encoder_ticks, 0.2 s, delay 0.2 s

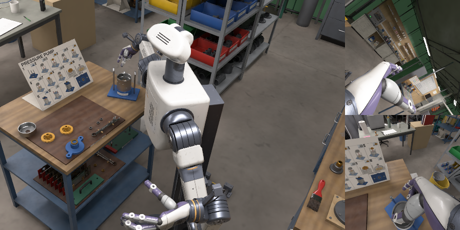R joints -26 36 93 75 49 -82 19, 98 -803 220, 50 24 -83, 7 -97 -24, 51, tips 15 1 125, 15 90 126, 6 43 75, -10 40 66, -21 39 59. L joints -9 29 88 133 98 -75 77, 291 476 593, 74 -65 16, -66 -75 2, 96, tips 15 12 123, 21 -106 124, 4 -106 125, -13 -107 122, -28 -104 102. Torso joints 902. Base. Camera 437 986 1324, -29 -72 -63, -95 29 11
1750,2460,3108,2898,2610,1112,2268,51,15,1,125,15,90,126,6,43,75,-10,40,66,-21,39,59,1944,2373,3053,3565,3159,1189,2925,96,15,12,123,21,-106,124,4,-106,125,-13,-107,122,-28,-104,102,902,0,0,2048

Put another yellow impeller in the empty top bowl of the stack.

1825,2328,3003,3169,2496,1106,2466,35,15,17,124,15,78,125,6,43,74,-10,40,65,-21,39,58,1944,2373,3054,3565,3160,1189,2926,96,15,12,123,21,-106,124,4,-106,125,-13,-107,122,-28,-104,102,902,0,0,2048
